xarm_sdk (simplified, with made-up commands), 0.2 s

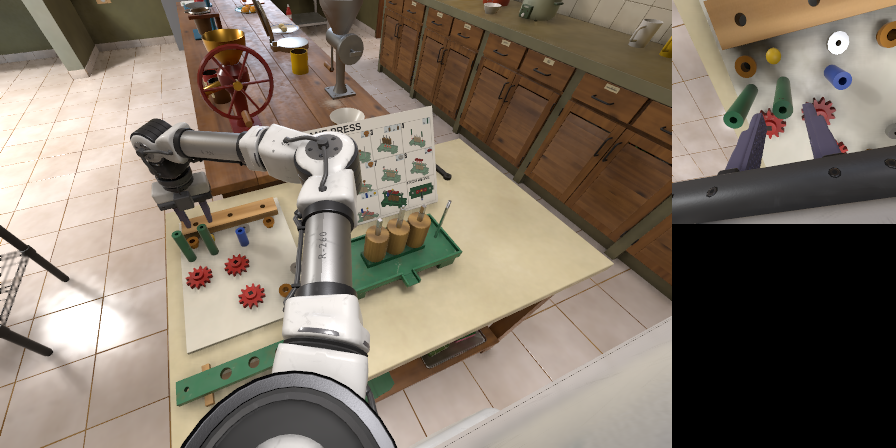R 820 107 146, 0 0 -100, 0 -100 0, 40. Base. Head -22 49. Camera 243 -29 681, 61 -25 -75, -37 -93 0
arm.set_servo_cartesian([819.8, 107.2, 146.0, -179.8, 0.0, 0.2])
arm.set_gripper_position(309)
base.move(0.0, 0.0, 0.0)
head.move(-22.0, 48.7)

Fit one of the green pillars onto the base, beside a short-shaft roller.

arm.set_servo_cartesian([820.2, 108.0, 128.5, -179.8, 0.0, 0.2])
